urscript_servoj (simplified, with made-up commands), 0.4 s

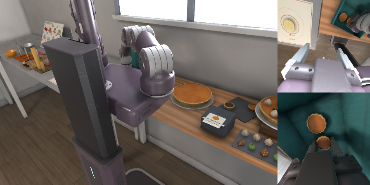R joints -58 75 13 44 0 47 -10, 344 270 26, 0 0 -100, 93 -37 0, 46. L joints 55 0 24 113 -1 42 -54, 236 442 282, -1 0 -100, 0 -100 0, 94. Torso joints 832. Base. Camera -446 -583 675, 61 59 -53, 66 -75 -9
right: servoj([-1.0169, 1.3114, 0.2244, 0.7746, -0.0043, 0.8283, -0.1674])
right: rq_move(129)
left: servoj([0.9564, 0.0011, 0.4250, 1.9790, -0.0098, 0.7346, -0.9496])
left: rq_move(0)
set_torso([0.832])
set_base([0.000, 0.000, 0.0000])

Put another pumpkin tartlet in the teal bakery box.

right: servoj([-1.0180, 1.3368, 0.2241, 0.7588, -0.0088, 0.8123, -0.1631])
right: rq_move(64)
